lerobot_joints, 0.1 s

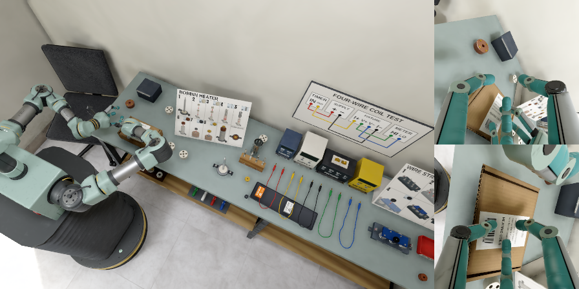R joints 99 34 -121 113 77 -49 118, 525 -94 94, 34 31 -89, 92 -29 25, 38, tips 0 -28 146, 23 13 147, -23 13 147. L joints 80 20 -103 127 54 -122 -31, 538 22 176, 88 -9 -46, 47 3 88, 48, tips 0 32 147, 28 -16 146, -27 -16 146. Torso joints 371. Base. Camera 7 -792 1442, 43 16 -89, 44 -90 5
{"right_j1.pos": 99.5, "right_j2.pos": 34.3, "right_j3.pos": -121.1, "right_j4.pos": 112.7, "right_j5.pos": 77.4, "right_j6.pos": -49.4, "right_j7.pos": 118.5, "right_grip.pos": 27, "right_thumb_x.pos": 0.0, "right_thumb_y.pos": -27.6, "right_thumb_z.pos": 146.4, "right_index_x.pos": 23.1, "right_index_y.pos": 13.3, "right_index_z.pos": 146.8, "right_middle_x.pos": -23.2, "right_middle_y.pos": 13.1, "right_middle_z.pos": 146.7, "left_j1.pos": 80.3, "left_j2.pos": 20.0, "left_j3.pos": -102.5, "left_j4.pos": 127.1, "left_j5.pos": 54.1, "left_j6.pos": -121.8, "left_j7.pos": -31.0, "left_grip.pos": 33, "left_thumb_x.pos": 0.0, "left_thumb_y.pos": 31.9, "left_thumb_z.pos": 146.5, "left_index_x.pos": 27.6, "left_index_y.pos": -15.8, "left_index_z.pos": 146.3, "left_middle_x.pos": -27.4, "left_middle_y.pos": -15.8, "left_middle_z.pos": 146.4, "t1.pos": 371.5, "forward.pos": 0.0, "left.pos": 0.0, "turn_left.pos": 0.0}

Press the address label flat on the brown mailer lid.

{"right_j1.pos": 103.5, "right_j2.pos": 39.3, "right_j3.pos": -121.8, "right_j4.pos": 117.2, "right_j5.pos": 80.7, "right_j6.pos": -50.2, "right_j7.pos": 115.8, "right_grip.pos": 45, "right_thumb_x.pos": 0.0, "right_thumb_y.pos": -40.0, "right_thumb_z.pos": 146.5, "right_index_x.pos": 35.0, "right_index_y.pos": 19.5, "right_index_z.pos": 146.8, "right_middle_x.pos": -33.3, "right_middle_y.pos": 19.8, "right_middle_z.pos": 146.6, "left_j1.pos": 80.3, "left_j2.pos": 19.9, "left_j3.pos": -102.5, "left_j4.pos": 127.1, "left_j5.pos": 54.2, "left_j6.pos": -122.0, "left_j7.pos": -30.9, "left_grip.pos": 34, "left_thumb_x.pos": 0.0, "left_thumb_y.pos": 32.0, "left_thumb_z.pos": 146.5, "left_index_x.pos": 27.6, "left_index_y.pos": -15.9, "left_index_z.pos": 146.3, "left_middle_x.pos": -26.7, "left_middle_y.pos": -15.5, "left_middle_z.pos": 146.2, "t1.pos": 371.5, "forward.pos": -0.1, "left.pos": 0.2, "turn_left.pos": 0.0}
